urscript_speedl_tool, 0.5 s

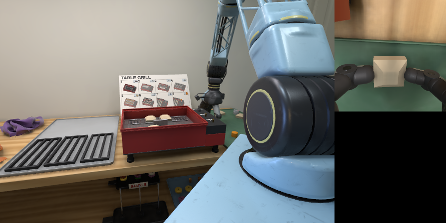R 238 336 916, -1 100 5, -23 -5 97, 40, tips 0 -34 158, 30 103 173, 0 30 160, -30 102 173. Base. Camera 372, 0 30 95, 100 0 0

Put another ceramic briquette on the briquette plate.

speedl(in_tool([0.046, -0.027, -0.176, -0.06, 0.04, -0.63]), a=5)
rq_move(212)
set_thumb([0.000, 0.000, 0.000])
set_index([0.000, -0.005, 0.002])
set_middle([0.000, 0.000, 0.000])
set_ring([0.000, -0.011, 0.003])
set_base([0.000, 0.000, 0.000])
